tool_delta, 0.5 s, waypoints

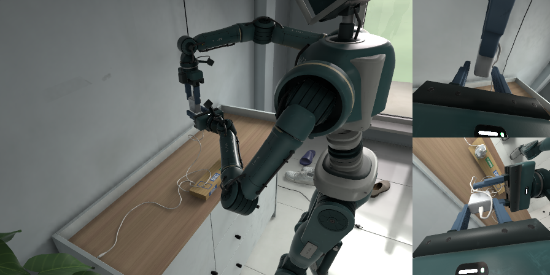R -87 447 1081, 1 100 1, 56 0 -83, 50. L -84 502 1084, -56 -1 83, 83 -1 56, 49. Base. Camera 809, -4 50 86, 100 8 0

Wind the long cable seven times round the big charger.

R500500500500500500490 L500500491500500500515
